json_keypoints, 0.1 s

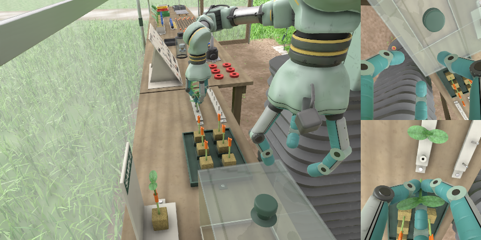R 414 -215 108, 0 0 -100, -94 34 0, 0, tips 0 -9 147, 8 4 147, -6 4 147. L 346 333 289, 0 0 -100, 100 1 0, 54, tips 0 35 147, 30 -18 147, -31 -17 147. Base. Camera 520 596 539, -3 -84 -54, -99 8 -7
{"right": {"points": [413.8, -215.8, 228.2, 423.6, -218.8, 108.3, 404.6, -211.9, 108.2], "thumb": [0.0, -8.6, 147.0], "index": [7.5, 4.3, 146.7], "middle": [-5.7, 4.1, 146.7]}, "left": {"points": [345.6, 333.3, 409.1, 382.7, 333.8, 289.1, 308.8, 333.0, 289.1], "thumb": [0.0, 34.7, 146.8], "index": [30.1, -17.7, 146.9], "middle": [-30.8, -17.1, 147.0]}, "base": [0.0, 0.0, 0.000]}

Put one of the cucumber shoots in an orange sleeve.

{"right": {"points": [416.9, -177.6, 249.3, 426.9, -178.7, 129.3, 407.2, -175.6, 129.2], "thumb": [0.0, -4.2, 145.2], "index": [4.1, 2.0, 144.7], "middle": [-0.8, 0.5, 144.2]}, "left": {"points": [346.1, 333.7, 408.7, 383.3, 334.4, 288.8, 309.0, 333.5, 288.7], "thumb": [0.0, 34.9, 146.9], "index": [30.0, -17.7, 147.0], "middle": [-30.6, -17.1, 147.1]}, "base": [0.1, 0.1, 0.000]}
